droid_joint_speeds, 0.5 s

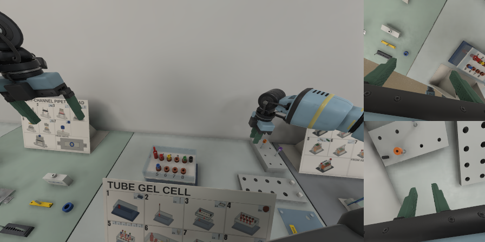R joints 113 61 -100 86 -88 86 -49, 512 -432 984, -2 -3 -100, -96 28 1, 30. L joints 129 47 -87 87 -76 108 -137, 504 298 1200, 0 0 -100, 0 -100 0, 110. Torso joints 472. Base. Camera 155 -15 1406, 79 -13 -60, -17 -99 0

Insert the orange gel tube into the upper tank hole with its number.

[-0.12, 0.04, 0.05, -0.51, 0.06, -0.07, -0.55, 0.72, 0.00, 0.00, 0.00, 0.00, 0.00, 0.00, 0.00, 0.00, 0.000, 0.000, 0.000, 0.000]
